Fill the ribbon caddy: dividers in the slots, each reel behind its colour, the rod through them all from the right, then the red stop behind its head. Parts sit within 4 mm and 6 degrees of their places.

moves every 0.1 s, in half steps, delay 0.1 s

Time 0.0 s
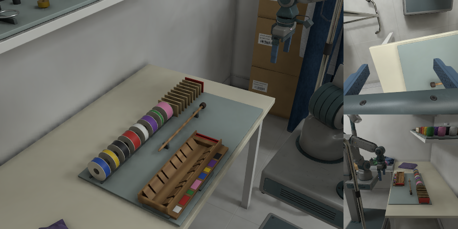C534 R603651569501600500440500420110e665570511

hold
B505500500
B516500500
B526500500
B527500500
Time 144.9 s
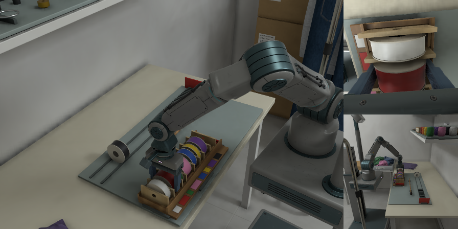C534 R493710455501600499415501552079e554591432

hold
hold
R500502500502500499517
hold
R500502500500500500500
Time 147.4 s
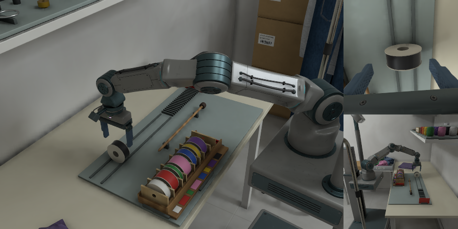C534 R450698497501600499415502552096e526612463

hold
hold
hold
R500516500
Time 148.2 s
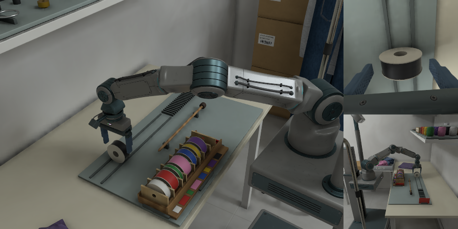C534 R450707498502600498415502553096e524616464

R500538500
R500520500
hold
hold
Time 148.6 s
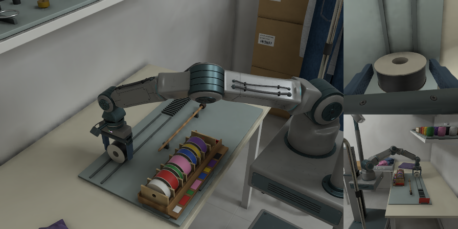C534 R450713498502600498415502553096e523620464

R500500500500498500474
hold
hold
R502500499
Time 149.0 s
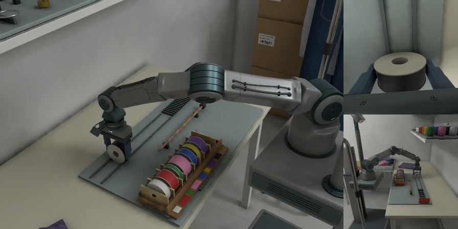C534 R450713498501600498415502552079e523620464

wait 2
R503480500
R511458501
R536446505
R567450509e535428470
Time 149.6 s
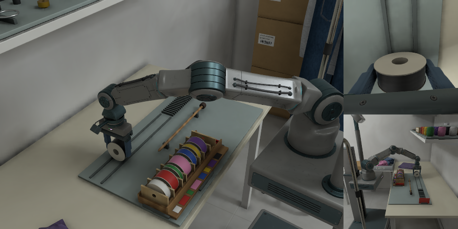C534 R451709497501600498415502552079e524617464

R590454512e546418467
R602460515500502500500e553416474
R605464515e555420483
R608464516e556424487
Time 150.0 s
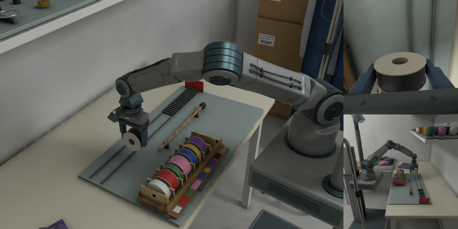C534 R471699500500600498415501553079e536596457

R607464514
R607464514
R607464514
R607464514
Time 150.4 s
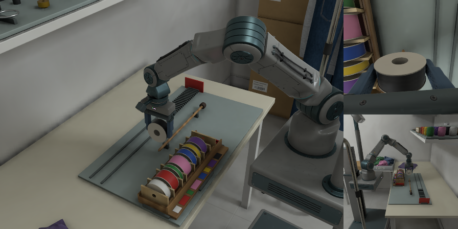C534 R493691503500600498415501553079e550580457

R607466514
R604470514
R597492514
R585516513e533476513
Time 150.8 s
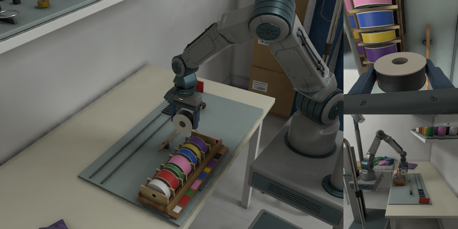C534 R515685505500600498415501553079e564568460

R555538509e502498509
R525546503e478512507
R507536502
R500516500500498500500
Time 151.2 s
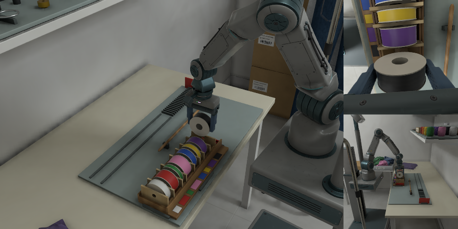C534 R525693507501600499415502553079e562569462

R500504500
hold
hold
hold
R500506500
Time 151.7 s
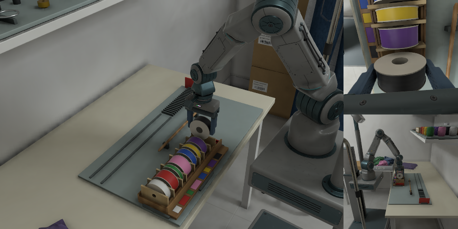C534 R525694507501600499415501552079e562569462

R497516500
R498522501
R498524501
R500532500
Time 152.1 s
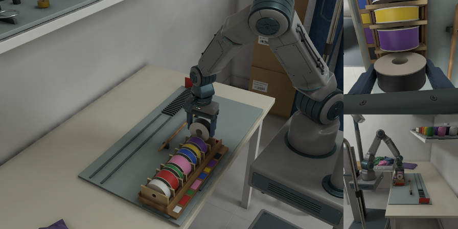C534 R525697507501600499415502552079e558571463

R500542500
R500546500
R501542502
R500532500
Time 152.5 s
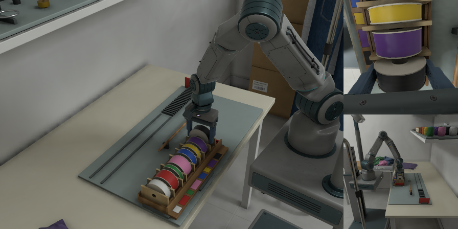C534 R525706507501600499415502552079e552576465

R500522500
R500510500
hold
hold
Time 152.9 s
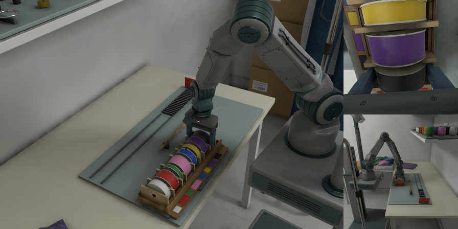C534 R525710506501600498415502552079e550577467

R500502500500500500517
hold
hold
hold
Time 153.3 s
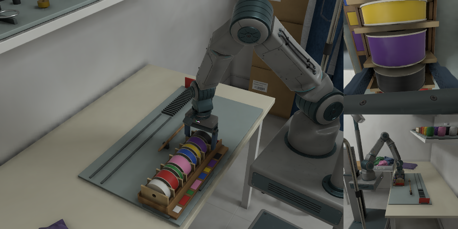C534 R525710506501600498415502552096e550577467

R500488500
R500470500
R501446504
R503424510e551466478
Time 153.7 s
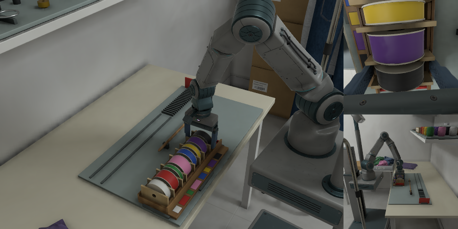C534 R525706507501600498414502552096e554574465

R504424532500500500460e545470493
R507444565500500500460e517482522
R509474597500500500462
R510498608
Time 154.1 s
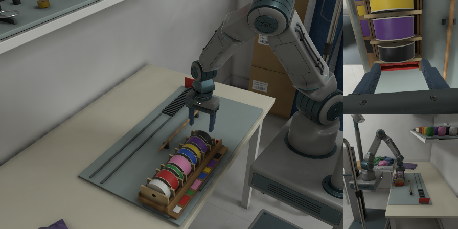C534 R526692516500600498414501552046e558570469

R512510607
R512514607
R512514607
R512514607
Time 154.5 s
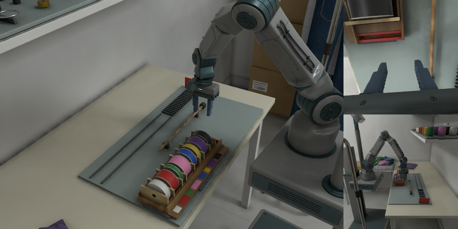C534 R528695539500600498414501552047e551575484

R510514608
R510516608e469542572
R511522603e471546570
R509532594e476546571
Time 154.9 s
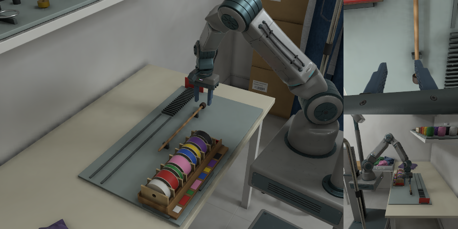C534 R530698562500600498414501552047e544583500

R508536580
R506534561
R504526538502500499500
R499516516
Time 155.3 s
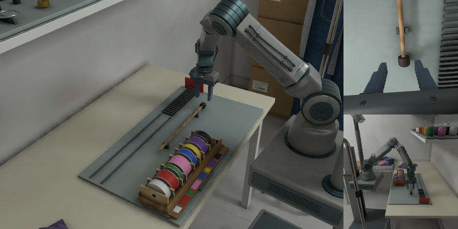C534 R532705577500600497415501552047e541591511

R500508503
R500500500
hold
hold
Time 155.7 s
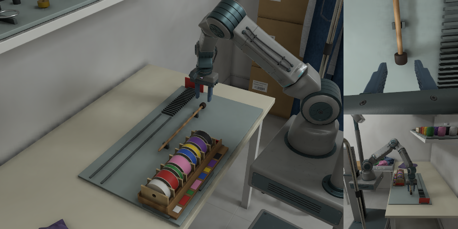C534 R532707578500600498415501552047e541592512

hold
R500514500
R500528500
R500538500
R500540500
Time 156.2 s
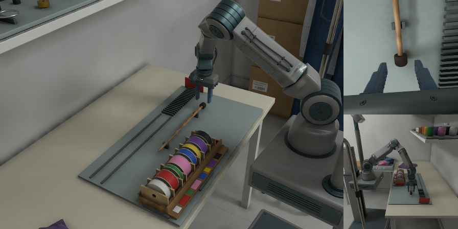C534 R532710578500600498415501552047e540593513

R500536500
R500530500
R500516500
hold
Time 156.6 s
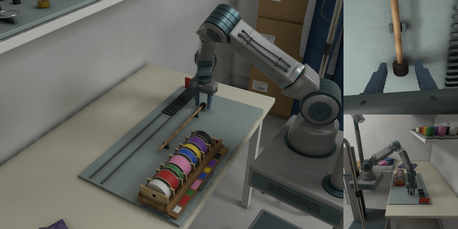C534 R532717578500600498415502552047e538598516

hold
R500500500500502500460
R500500500500502500460
R500500500500500500465
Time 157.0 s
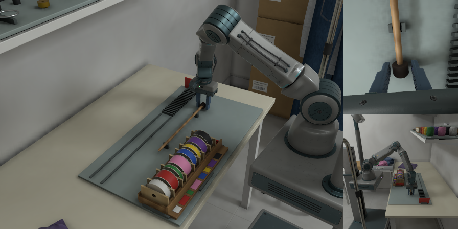C534 R532718578500600498415501553025e538598516

hold
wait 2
R502478499
R504458502
R521446514
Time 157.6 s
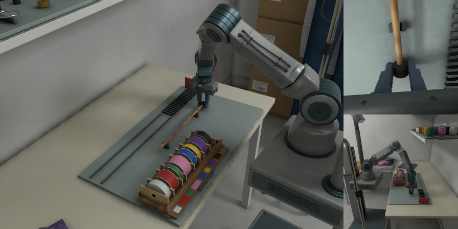C534 R532715578500600498415501552024e539597515

R542450531
R565466551e527486532
R579488563e526500550
R585500568e529508561
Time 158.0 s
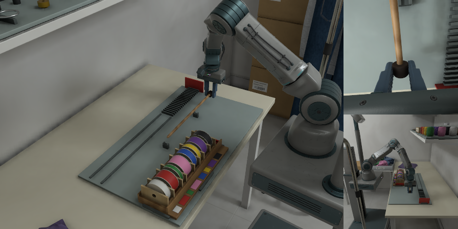C534 R544707588500600498415501552024e545592520

R588500566e532508561
R597502547
R599506524
R590510492
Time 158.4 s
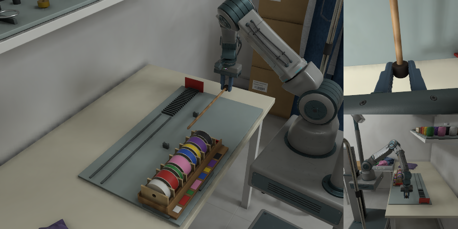C534 R564707598500600498415501552024e553592532

R573512467
R545514457
R525514463
R509510478
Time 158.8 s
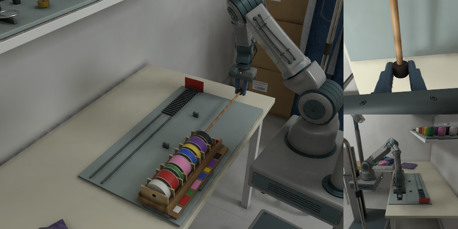C534 R575710591500600498415501552024e558588533

hold
hold
hold
R499500498
R496500495
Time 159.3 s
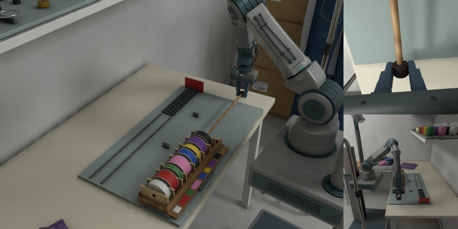C534 R575711590500600498415501552024e558588532

R492500493
R493500490
R491500489
R493498490
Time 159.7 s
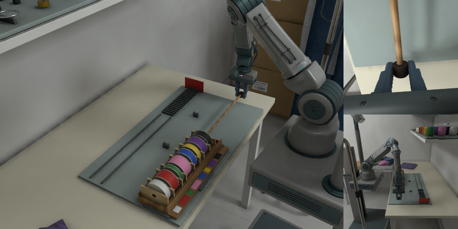C534 R574711588500600498415501552024e557587531

R494498489
R495500491
hold
hold
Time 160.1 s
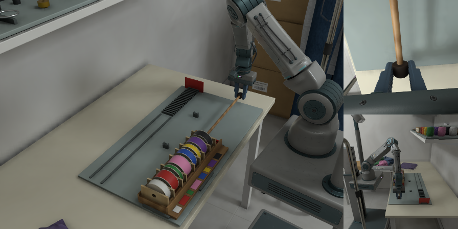C534 R572710586500600498415501552024e557586530

hold
R491500485
R481500469e489494476
R472498454e485490464
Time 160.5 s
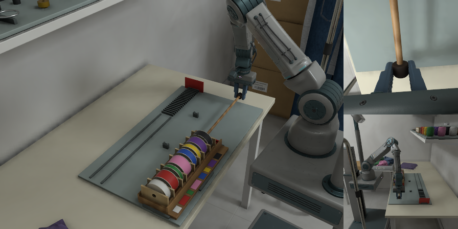C534 R572711585500600498415501552024e557586529

R469500446
R465500441
R465500441
R465500441498500501500
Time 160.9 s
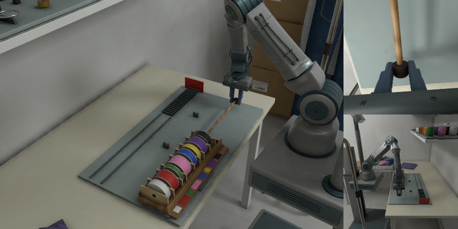C534 R564711573500600498415501552024e553582518

R465500441
R465500441
R463500442
R465500441
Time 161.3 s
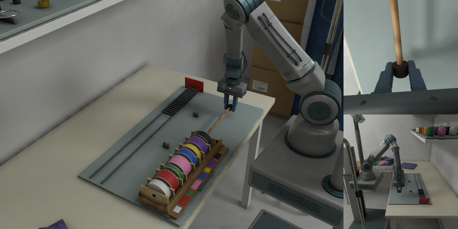C534 R557710560500600498415501552024e552579510

R465500441e488492451
R465498441
R465500441
R465500441
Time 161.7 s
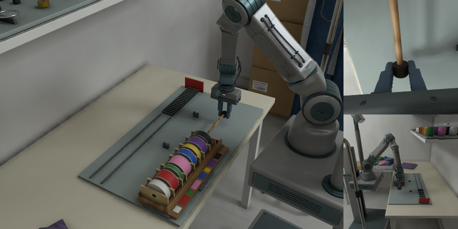C534 R549710548500600498415501552024e550577500

R465500441
R465500441
R465500441
R465500441
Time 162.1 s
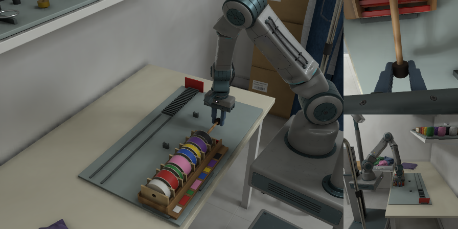C534 R543710537500600498415501552024e550576492

R465500441
R465500441
R465500444
R469498450
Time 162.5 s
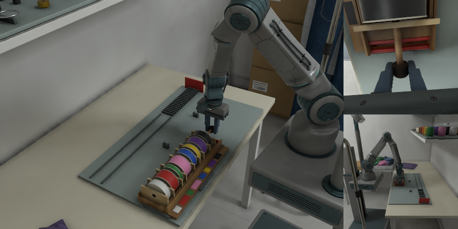C534 R535711523501600498415501552024e549576480

R476500458
R482500471e499502473
R488500481e498502481
Re501500492
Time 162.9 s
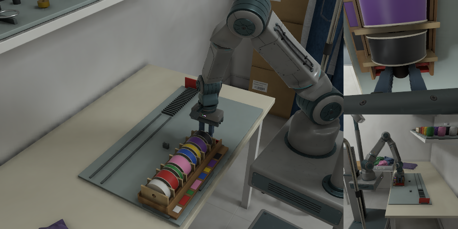C534 R530711515501600498415502552024e549576475

hold
hold
hold
R500500500500500500522
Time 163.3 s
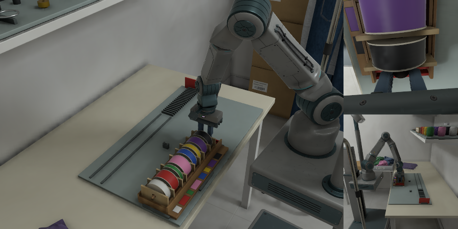C534 R530710514501600498415502552024e549576474

hold
hold
hold
R500496500
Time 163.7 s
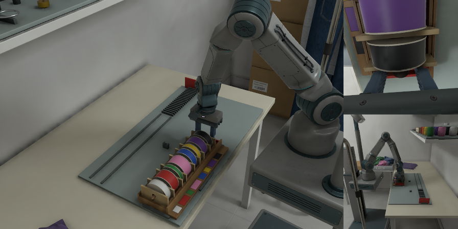C534 R530711514501600498415502552046e549576474

R500478500
R501458504
R501444524500496500500
R501442550500490500471
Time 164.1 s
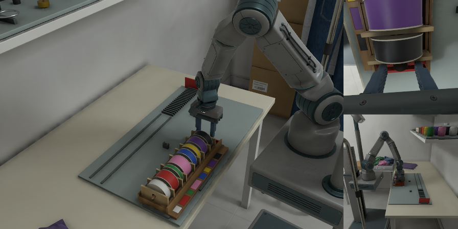C534 R530703516501600498414501551046e554572472

R500462573500480500500
R501486583500470500500
R501498583500464500500
R500500578500462500500
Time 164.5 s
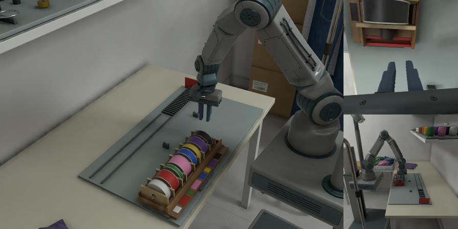C534 R529698533501600498406501533017e554572482

R500498576500462500500e486514551
R500498576500462500500e488514550
R500500576501462502500e490514553
R500500576501462502500
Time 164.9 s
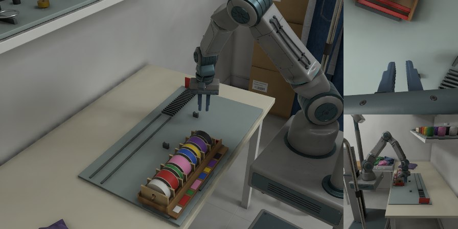C534 R529698549500600498400500506017e552575494

R500500576500462500500
R500498576502462499500
R500498576500462500500
R500498576500462500500
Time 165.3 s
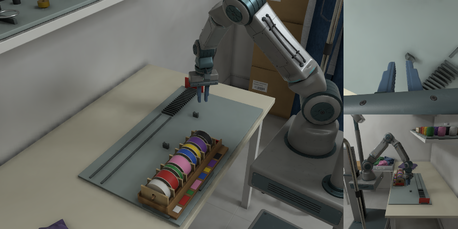C534 R529698565501600498403500477017e551578505

R500500576500462500500
R500500576501462502500
R502500574501464502500
R500498576500464500500
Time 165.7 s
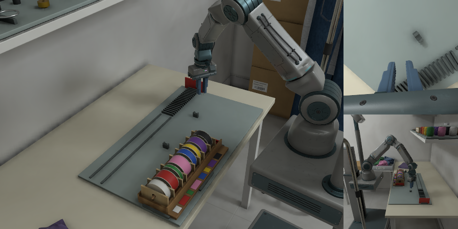C534 R529698581500600498413499452017e552583517

R499500574500462500500
R500500576500462500500
R502500574500462500500
R500502576500462500500
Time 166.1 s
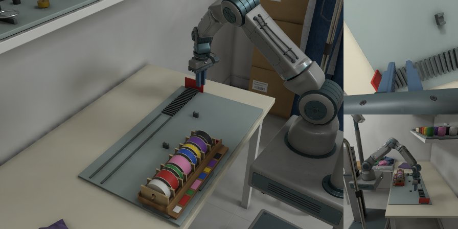C534 R529698597501600497429498429017e553589529

R498506580501464502500e503544553
R499512581501470502500e504552555
R499516571502480499500
R500516556502490499500
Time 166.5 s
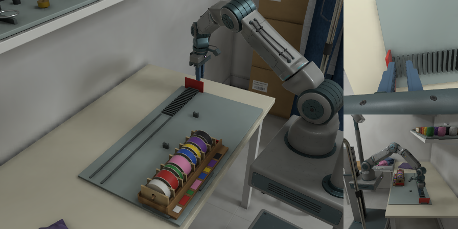C534 R529700613501600497447498415017e555600541

R499512531
R500508510
R500504500
hold
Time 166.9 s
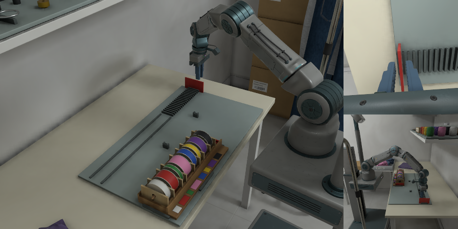C534 R529702617501600498448499415017e555604544

hold
R498518501
R500536503
R500544503
R498538501
